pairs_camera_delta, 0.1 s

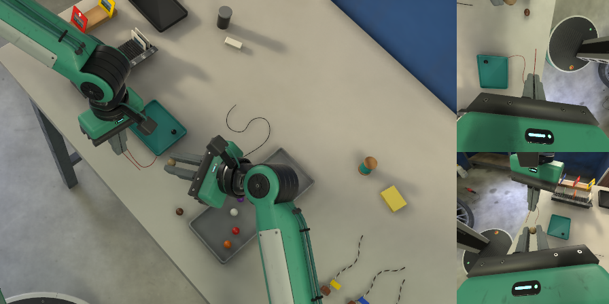R -99 22 1008, -81 -15 56, 37 -88 29, 15. L -212 -11 1062, -4 56 83, -75 53 -40, 1. Camera 1099, 13 -40 -91

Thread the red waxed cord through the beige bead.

R: position x=-35 y=-21 z=+4 rotation rx=+0.1 ry=+0.0 rz=+0.2 grip=-6 | L: position x=-23 y=-24 z=-12 rotation rx=-4.2 ry=-1.0 rz=-5.7 grip=+4
